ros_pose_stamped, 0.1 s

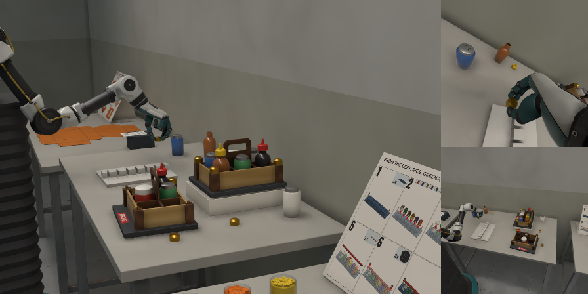R 551 -340 966, 0 0 -100, 90 -44 0, 19, tips 14 28 124, 24 60 126, 6 63 125, -10 42 56, -22 41 51. Base. Camera -455 -2311 1431, 53 82 -23, 83 -55 -2
pose: {position: {x: 0.5511, y: -0.3403, z: 0.9663}, orientation: {x: -0.850, y: -0.527, z: -0.002, w: 0.001}}
gripper: {position: 0.0189}
thumb: {thumb_x: 0.0141, thumb_y: 0.0277, thumb_z: 0.1241}
index: {index_x: 0.0245, index_y: 0.0605, index_z: 0.1262}
middle: {middle_x: 0.0057, middle_y: 0.0627, middle_z: 0.1250}
ring: {ring_x: -0.0102, ring_y: 0.0424, ring_z: 0.0561}
little: {little_x: -0.0219, little_y: 0.0413, little_z: 0.0510}
base: {forward: 0.0000, left: 0.0000, turn_left: 0.000}

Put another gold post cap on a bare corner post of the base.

pose: {position: {x: 0.5168, y: -0.3970, z: 0.9684}, orientation: {x: -0.917, y: -0.400, z: 0.002, w: 0.002}}
gripper: {position: 0.0041}
thumb: {thumb_x: 0.0164, thumb_y: 0.0441, thumb_z: 0.1192}
index: {index_x: 0.0225, index_y: 0.0507, index_z: 0.1231}
middle: {middle_x: 0.0055, middle_y: 0.0558, middle_z: 0.1223}
ring: {ring_x: -0.0106, ring_y: 0.0421, ring_z: 0.0566}
little: {little_x: -0.0216, little_y: 0.0415, little_z: 0.0507}
base: {forward: 0.0000, left: 0.0002, turn_left: 0.000}
